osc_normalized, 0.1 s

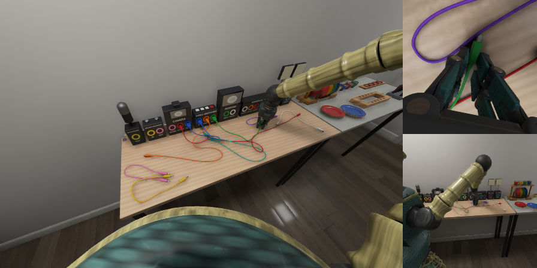R 781 -312 862, 16 -5 -99, -29 -96 0, 16. Base. Head 5 46. Camera 131 6 1415, 70 6 -72, 8 -100 0

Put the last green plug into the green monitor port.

[0.000, 0.000, 0.000, 0.000, 0.000, 0.000, 1.00, 0.000, 0.000, 0.000, 0.000, 0.000]
